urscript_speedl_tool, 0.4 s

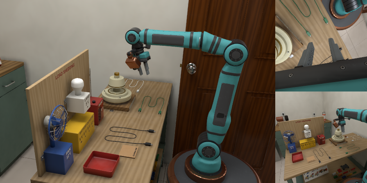R 58 536 1498, 30 95 -5, 81 -28 -52, 36. Camera 792, 1 40 92, 100 -3 0

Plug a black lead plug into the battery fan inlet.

speedl(in_tool([-0.245, 0.072, 0.136, -0.34, -0.01, -1.37]), a=5)
rq_move(171)
